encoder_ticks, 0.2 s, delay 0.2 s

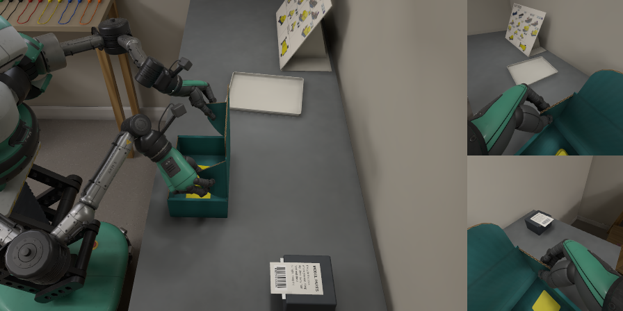R joints 89 37 -67 104 40 -101 135, 618 -125 159, 51 36 -78, 39 -91 -16, 0, tips 16 40 124, 24 53 125, 5 53 124, -10 43 56, -22 41 51. L joints 95 38 -75 105 44 -96 139, 619 118 159, 52 -37 -77, -42 -90 15, 0, tips 16 -38 124, 23 -51 126, 8 -51 124, -10 -43 56, -22 -42 51. Torso joints 203. Base. Camera 703 -790 973, -2 68 -73, 100 2 -1
3059,2468,1287,3236,2505,904,3589,0,16,40,124,24,53,125,5,53,124,-10,43,56,-22,41,51,3133,2485,1195,3240,2552,954,3627,0,16,-38,124,23,-51,126,8,-51,124,-10,-43,56,-22,-42,51,203,0,0,2048

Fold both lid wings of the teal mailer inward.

3066,2417,1283,3207,2502,864,3621,0,17,61,115,21,44,121,5,44,119,-10,43,56,-21,41,51,3137,2436,1195,3211,2554,919,3654,0,19,-62,114,19,-36,120,5,-43,120,-10,-42,56,-21,-41,51,203,0,0,2048
